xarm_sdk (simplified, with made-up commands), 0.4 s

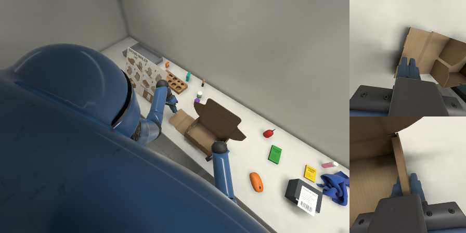R 465 -12 22, 41 -8 -91, -4 -100 7, 16. L 468 389 65, 5 -41 -91, 11 -90 41, 5. Base. Camera 78 44 890, 37 33 -87, 66 -75 0
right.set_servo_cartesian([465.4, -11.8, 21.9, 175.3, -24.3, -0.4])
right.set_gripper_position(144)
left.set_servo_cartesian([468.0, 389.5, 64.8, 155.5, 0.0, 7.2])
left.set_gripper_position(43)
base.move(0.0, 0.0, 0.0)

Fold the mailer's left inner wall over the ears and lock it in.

right.set_servo_cartesian([465.3, -15.2, 11.6, 172.2, -26.8, 1.0])
right.set_gripper_position(67)
left.set_servo_cartesian([469.1, 367.3, 31.9, 142.7, -1.1, 11.5])
left.set_gripper_position(213)
base.move(0.0, 0.2, 0.0)
